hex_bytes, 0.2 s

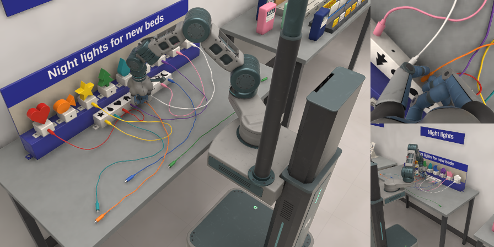R -197 1024 1274, -3 98 20, -62 14 -77, 3, tips 0 -21 157, -16 0 128, 0 1 145, 22 0 96. Base. Camera 1056, 0 67 74, 100 0 0

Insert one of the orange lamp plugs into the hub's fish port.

7E27F7800800800800FFF800800800800800800800800800800800800800800800
